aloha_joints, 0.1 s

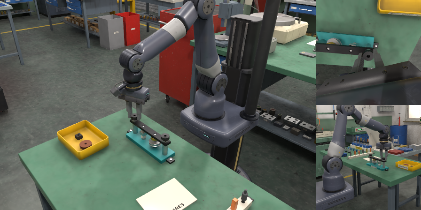R joints 6 24 88 0 68 152, 479 -43 918, 0 0 -100, 38 -93 0, 28. Torso joints 397. Base. Camera 999 660 1475, -58 -64 -51, -74 67 1
[0.104, 0.420, 1.540, 0.002, 1.182, 2.648, 0.26, 0.397, 0.000, 0.000, 0.000]

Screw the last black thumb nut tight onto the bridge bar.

[0.105, 0.420, 1.541, 0.002, 1.181, 2.927, 0.40, 0.397, 0.000, 0.000, 0.000]
